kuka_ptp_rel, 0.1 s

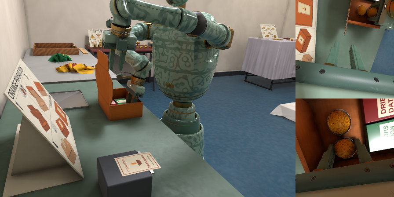R joints 97 1 -108 84 -136 93 85, 510 28 23, 25 -12 -96, -40 -91 0, 46. L joints 114 9 -95 37 -106 114 -126, 658 107 252, -3 -23 -97, -89 45 -8, 24. Torso joints 249. Base. Camera 1199 737 428, -71 -62 -34, -67 74 4

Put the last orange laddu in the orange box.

R: PTP_REL {A1 0.07, A2 0.00, A3 0.02, A4 0.07, A5 0.02, A6 0.07, A7 0.02}
R: GRIP(60.2)
L: PTP_REL {A1 -0.05, A2 0.49, A3 0.31, A4 0.84, A5 0.08, A6 -0.40, A7 0.81}
